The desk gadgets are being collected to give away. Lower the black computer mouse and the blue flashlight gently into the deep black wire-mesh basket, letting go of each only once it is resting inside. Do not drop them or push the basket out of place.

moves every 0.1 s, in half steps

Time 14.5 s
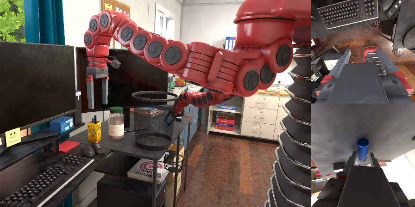C512 R528624656468576557406465493040e569562572 L447551460500600500535500594080e485489429

R501496498500500500497
R501496498500500500497
R501496498500500500497
R501496498500500500497
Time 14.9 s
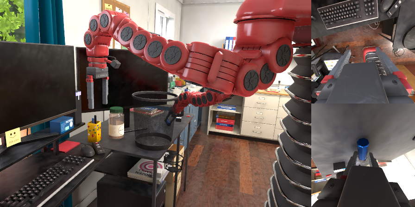C512 R528624656468576556406465494034e569562572 L447551460500600500535500594080e485489429

R501496498500500500497
R501496498500500500497
R501498498500500500497
R501498498500500500497
hold
R501498498500500500497
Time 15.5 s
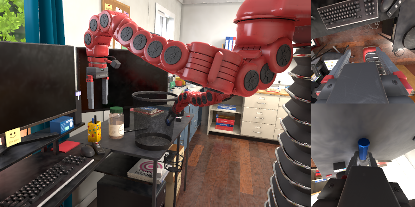C512 R528624656468576556406466494029e569562572 L447551460500600500535500594080e485489429

R502494497500500500497
R506478490500502500497
R511458481498502499497
R523438465492504498500
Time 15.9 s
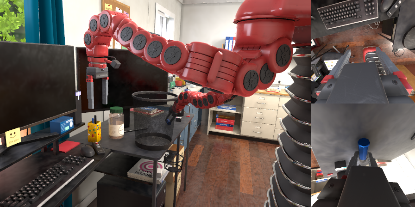C512 R529620654469577556406466495029e570563571 L447551460500600500535500594080e485489429

R533420452484508495500
R543412435476512493500
R548404426470514492497
R551402423468516491500
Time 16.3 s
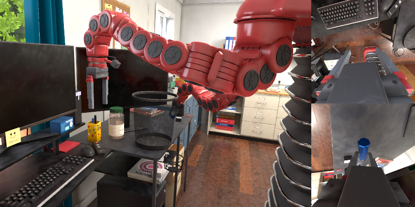C512 R535606644475584548405469505029e575560568 L447551460500600500535500594080e485489429

R550408425468516491500
R543422435472514493500
R535438448476510493500
R522462466
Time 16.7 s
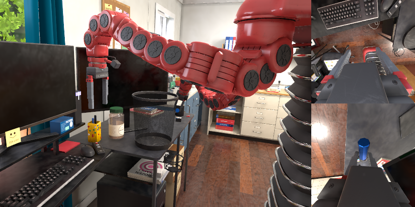C512 R542594633482591537405474516029e578553570 L447551460500600500535500594080e485489429

R512476484
hold
hold
hold
R501496498
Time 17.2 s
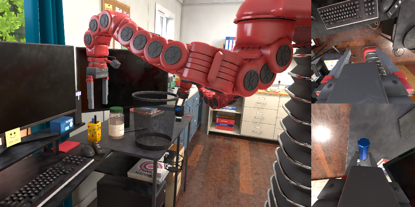C512 R543593632483592535405476517029e578550571 L447551460500600500535500594080e485489429

R495484497498502499500
R484460495498504499500
R472432493499506497497
R464410491498508496500e453424510
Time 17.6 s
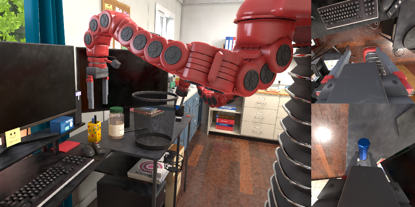C512 R540588632484592534405476519029e575546572 L447551460500600500535500594080e485489429

R458396489497510494500e441398505 Le500498504
R453380489497512494500e423374490
R446370485499512495500e397364470
R442366476499514495500e375362453 L502498497
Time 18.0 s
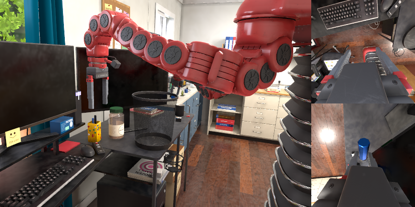C512 R533570631489594534405480525029e564528571 L448551460500600500535500594080e485489429

R441374459497516494500e364366440
R440388440496518491500e362376427
R438402420495520488500e371388416 L502498497
R440422400495522485500e378402404
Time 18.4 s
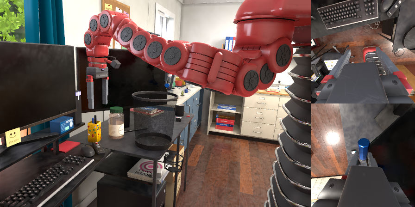C512 R522551623495595532408484535029e543507561 L447551460500600500535500594080e485489429

R441440387496524484500e390418395
R446462374496524484500e405438385
R449476369497524485500e417454385 Le497500505
R449488364496524486500
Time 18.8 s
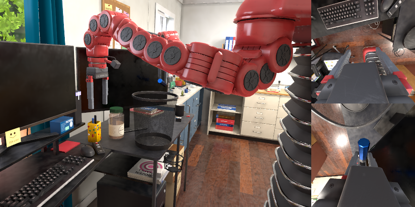C512 R512544604507595529412492547029e528496543 L447551460500600500535500594080e485489429

R449492364495524485500
R454496365495526485500
R456506368495524485500
R464530375492522486500
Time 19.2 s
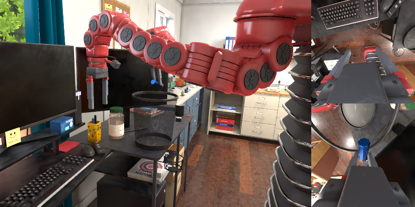C512 R504543581518595525419500559029e518491525 L447551460500600500535500594080e485489429

R478562390489518487500e473506443
R497596417486512488500e486530469
R512616444483506490500
R522628462482504492500
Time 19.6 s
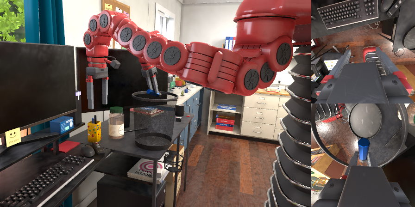C512 R501557566528595517425511565029e515494518 L447551460500600500535500594080e485489429

R527634469482502494500
R528636472485502498500 L503498499
R528634472486500501500
R528634472488500505500
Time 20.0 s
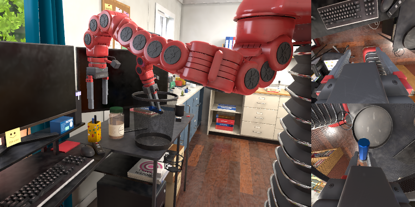C512 R505580561531595507426520565029e517503520 L447551460500600500535500594080e485489429

R527634474490502506500
R526632476492502509500
R526624476492502509500
R521602480494502510500
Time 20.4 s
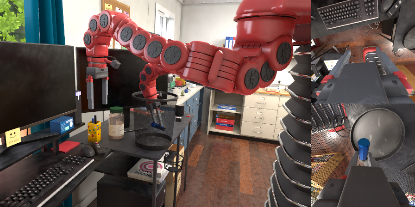C512 R509603557529596501426521564029e519512524 L447551460500600500535500594080e485489429

R516580484495502509500
R511560488496502507500
R509546492
R507538495497500505500
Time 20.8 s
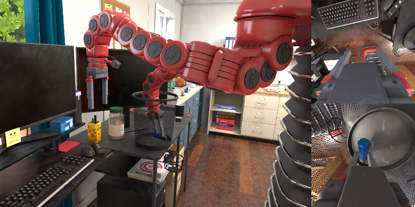C512 R511615554526597499426520564029e521518526 L447551460500600500535500594080e485489429

R509536492
R511534493498500503500
R507530495
R506524497e499508518
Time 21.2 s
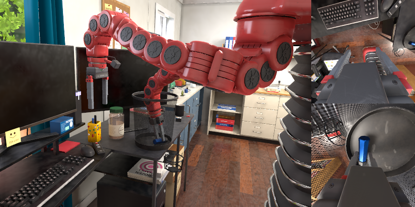C512 R513622553524597498426520564030e521521527 L447551460500600500535500594080e485489429

R504518498499500502500
hold
R501504498
hold
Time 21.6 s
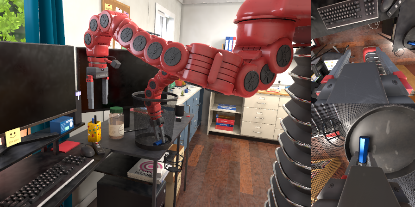C512 R513623553524597497426520564029e521521530 L448551460500600500535500594080e485489429

hold
R501500498
R501498498499500502514
hold
hold
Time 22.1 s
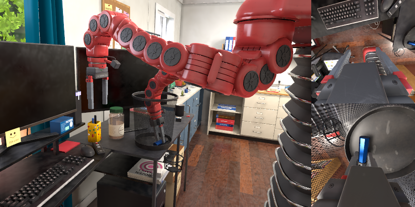C512 R513623553524597497426520564032e521521530 L447551460500600500535500594080e485489429

hold
R502492501
R498474503503500499500
R495452509504500498500
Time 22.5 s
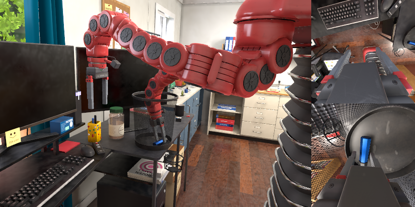C512 R513623553523597497426520564043e522520530 L447551460500600500535500594080e485489429

R490432513505500496500
R489418515503500495500
R487400518504498493500e488460477
R482384522507498492500e482478459
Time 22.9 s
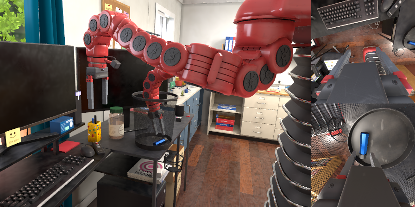C512 R510610556525597500426519564043e521513527 L447551460500600500535500594080e485489429

R481370524508498491500e479482456
R478364522509498492500e475476467
R476364521510498494500e474466478 L503498499
R478364522512498495500
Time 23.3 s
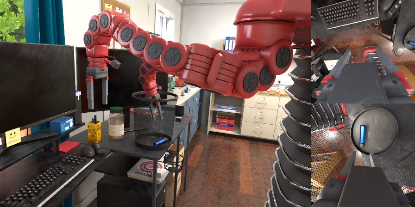C512 R507589560528596505426519565043e519508521 L447551460500600500535500594080e485489429

R477362524513498498500
R478364522514498499500
R480364523515500502500e478440494 Le498502503
R475364523516500505500e480430495 Le499502502
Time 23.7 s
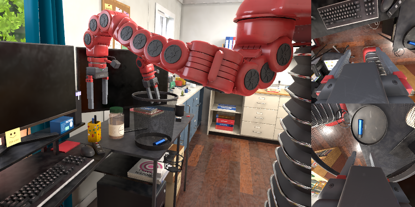C512 R503566564528595513425513565043e516500518 L447551460500600500535500594080e485488429

R468370516514506508500e481414501 Le496500502
R458380505511514513503e484410504
R446418485503524515500e486418513
R436458470497532521500e487448518 L502498497
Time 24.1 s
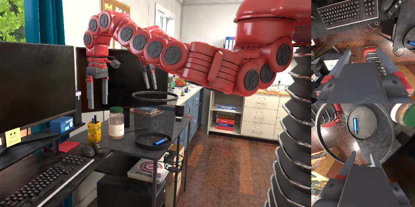C512 R496547565522596517429504570046e514487517 L447551460500600500535500594080e485489429

R434488459491538523500 L498498480500498500500
R432500454489540523505 L493498461500496500500
R433506452489540523500 L489498443500494500500
R432506449489540523500 L489496436500492500500
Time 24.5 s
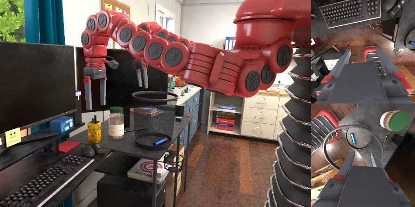C512 R484546558513599509446499584051e512482520 L446551455500600500533500594080e485489425

R434506450489542526500 L487496430500492500500
R434502450489542526504e496516495 L487498430500492500500
R437500449491540527500 L487498430500494500500
R437498449491540527500 L486498432500494500500
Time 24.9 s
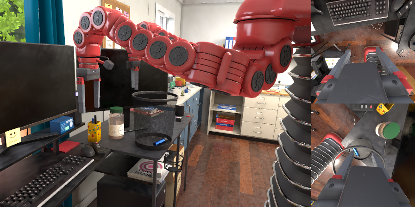C512 R472547550500600503468498595055e512484519 L443551443500600500529500596080e484489417

R439498451491540527500e499518478 L486498432500492500500
R438496452494540527504e495526476 L486498432500492500500
R437494454494540527500e496532470 L488498437499492502500
R438496455496538528500 L492498447
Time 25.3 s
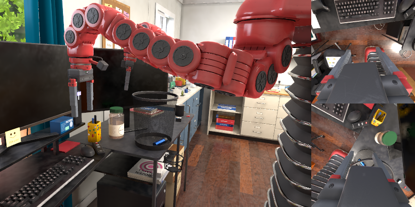C512 R462547542486599500491498600059e511488514 L441551432500600500525500597080e484489409

R438494455497538529500 L495496465
R440492456500540528504 L499498481500498500500
R441492454500540528500
R442492457501540526503 L503498499
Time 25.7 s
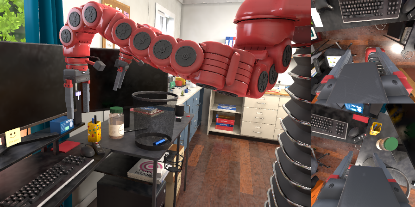C512 R451546535471596504514500599063e512492506 L440551427500600500523500597080e484489406

R443492458501540526500
R444492461503540527500
R442492460505540528500e494538443 Le497498501
R443494458506540526504
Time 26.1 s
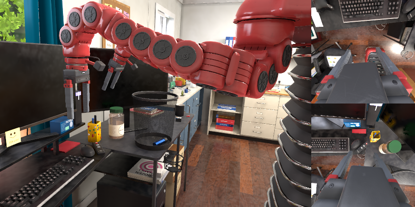C512 R441545528459590513536503593066e511496496 L440551428500600500523500597080e484489406

R442494460510540527500
R444496461511540525500
R446494462514540524500
R446492462514540524504
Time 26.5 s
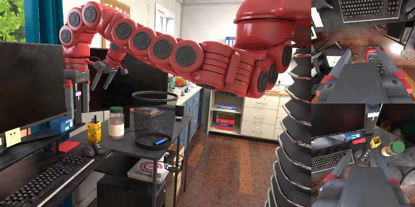C512 R431544521452583528556504582070e509502486 L440551428500600500523500597080e484489406

R449494464512538523500
R452494467512536523500
R460494472511530518500
R471494478510522515500
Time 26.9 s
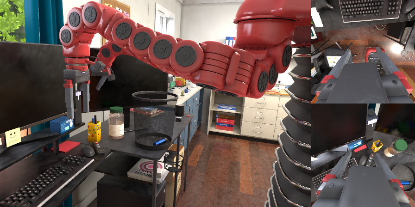C512 R422544515451575544572507569074e504503476 L440551427500600500523500597080e484489406

R482490487507514511500
hold
hold
hold
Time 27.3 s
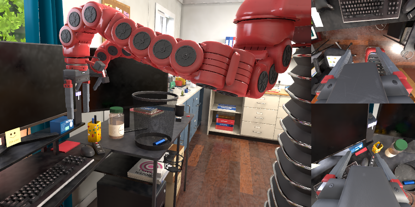C512 R420543513450571550576508564074e503503473 L440551428500600500523500597080e484489406

hold
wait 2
R505498503 L503496502
R509500505 L505494503
hold
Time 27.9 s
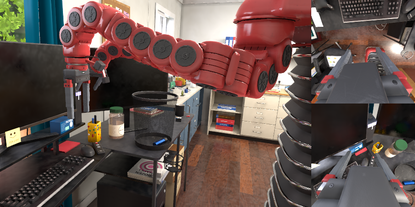C512 R420543513450571549576508565074e503504474 L440551428500600500523500597080e484489406

hold
R505498503
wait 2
R503498502 L504498500
R503504502 L504504500
R503514502e498504503 L504514500e498510503
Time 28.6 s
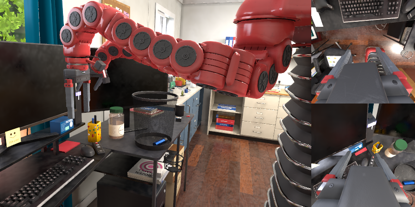C512 R420544513450571549576508565074e503504474 L440551428500600500523500597080e484489406

R503526502e498518503 L503526502e496524502
R503538502e498532503 L503538502e495538504
R503546502e498544503 L502546501e495550504
R503558502e498556503 L502558501e495558504
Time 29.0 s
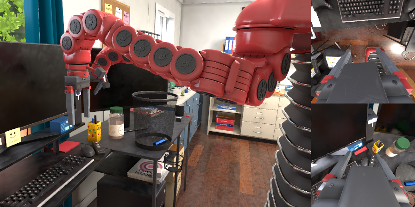C512 R420550513451571549576508565074e503510474 L440557428500600500523500597080e484494406

R504566500e498564503 L503568499e498566503
R504570500e498566503 L504570500e498566503
R504564500e498562503 L504564500e498564503
R503562502e498560503 L503560502e497562505
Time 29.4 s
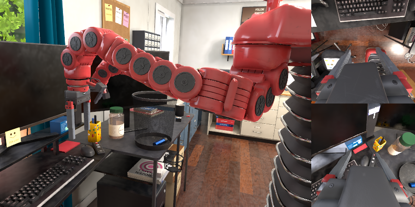C512 R420561513451571549576508565074e503521474 L440568428500600500523500597080e484505406

R503558502e498556503 L503556502e495560504
R505558503e498554503 L503556502e495558504
R503552502e498550503 L503552502e498552503
R504552500e498550503 L503552502e498552503
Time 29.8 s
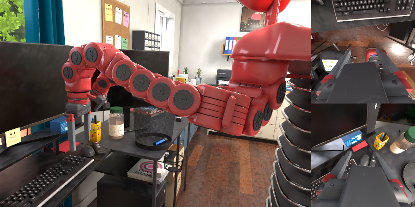C512 R420571513450571549576508565074e503531474 L440578428500600500523500597080e484515406

R504552500e498552503 L504554500e496556502
R503554502e498554503 L504554500e496558502
R503554502e498554503 L503554499e496558502
R503558502e498554503 L502556501e495558504
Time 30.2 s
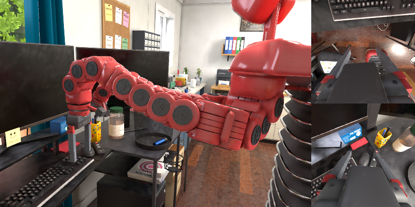C512 R420581513450571549576508565074e503540474 L440588428500600500523500597080e484525406

R503558502e498556503 L502558501e495558504
R504558500e498556503 L503558502e497558505
R503558502e498556503 L503558502e498560503
R503556502e498554503 L503556502e495560504
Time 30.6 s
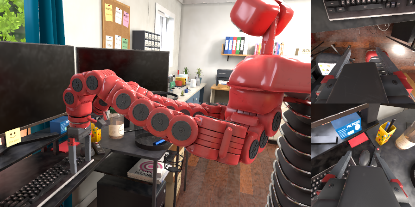C512 R420591513451571549576508565074e503550474 L440598428500600500523500597080e484535406

R503554502e498554503 L503554499e496558502
R503552499e498552503 L502552501e496554502
R504546500e496546502 L502546501e495552504
R504538500e496538502 L503538502e498542503
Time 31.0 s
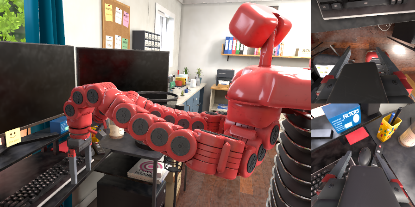C512 R420600513451571549576508565074e503560474 L440607428500600500523500597080e484544406

R503524502 L503526502e499530502
R503512502e498512503 Le496516502
R503504502e498502503
Re498498503 Le495502501
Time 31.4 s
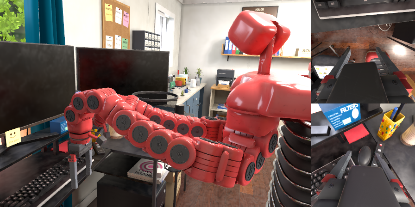C512 R420603514450571550576508565074e503563474 L440610428500600500523500597080e484548407

L503500499
hold
hold
hold
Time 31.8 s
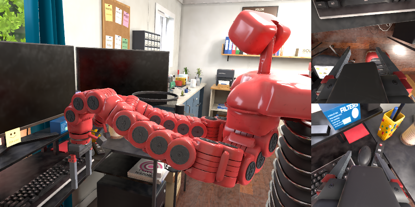C512 R420604514450571549576508565074e503564474 L440611428500600500523500597080e484549406

R498514508498496499500 L502498501
R493530517497492498500
R490546525495490497500
R488550525495488497500
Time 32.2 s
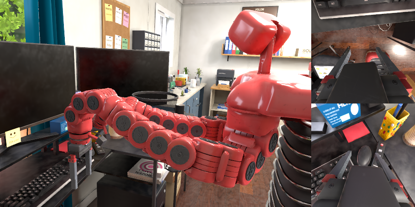C512 R419608516450573547574508567074e503564476 L440611428500600500523500597080e484549406

R489548519497490498500
R492546514
R492540509
R494536506
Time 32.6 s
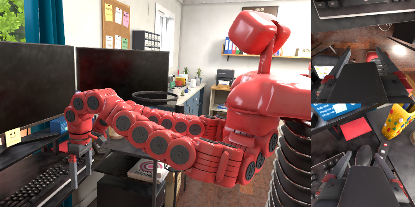C512 R417616518449574544571508570074e502567480 L440611428500600500523500597080e484549406

R489526498
R489516491
R492514491
R498518496
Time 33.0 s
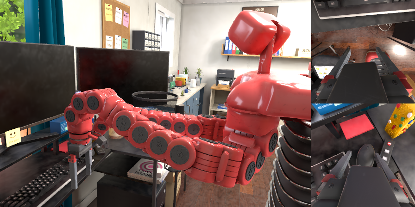C512 R415620517449574544571508570074e500568482 L440611428500600500523500597080e484549406

R502522501
R505520503
R506514501
R504508500
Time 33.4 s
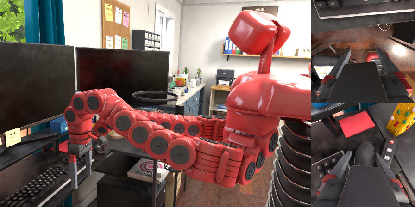C512 R415624518449574544571508570074e500571482 L440611428500600500523500597080e484549406

R504504500498498499497
hold
hold
R504498500500500500497
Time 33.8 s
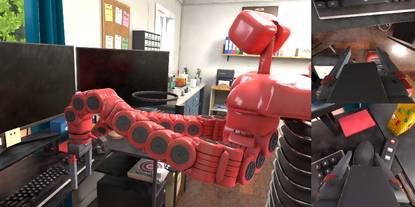C512 R415625518449574543571508570071e500571482 L440611428500600500523500597080e484549406

hold
R504496500500502500497
hold
R503496502500500500497
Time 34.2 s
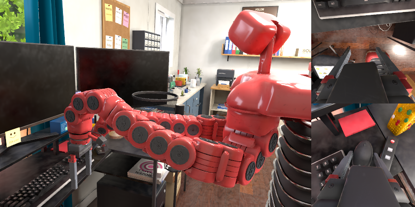C512 R415625517449574544571508570065e500570482 L440611428500600500523500597080e484549406

hold
R505498503499500502497
hold
R504498500500500500497
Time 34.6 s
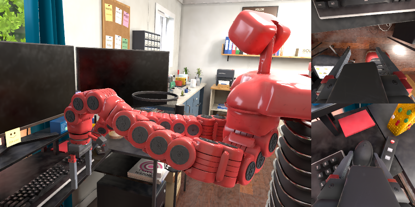C512 R415624518449574543571508570064e500571482 L440611428500600500523500597080e484549406

R505486499500500500497
R506466501500500500497
R512440500
R520420498500500500497
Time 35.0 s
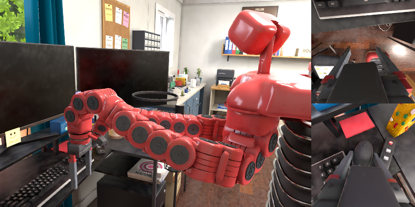C512 R415621518449574543571508570064e500568482 L440611428500600500523500597080e484549406

R530404496e519454479 Le496496502
R537394496502500501500
R538398499
R533414498e510482490
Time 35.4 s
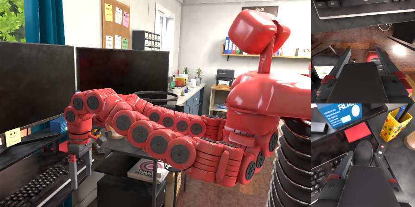C512 R420604517448574543570509571064e504561478 L440611428500600500523500597080e484548406

R525440501
Re495498504 Le499498502
hold
hold
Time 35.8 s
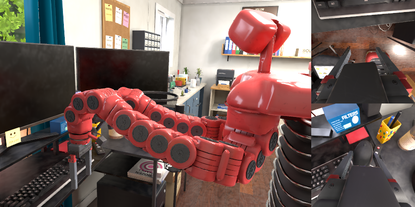C512 R422597517448574543571508570064e505561478 L440611428500600500523500597080e484548406

R503496502
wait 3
R504496500 L502496501
R504490500 L502490501
R504482500e496484502 L502482501e495488504
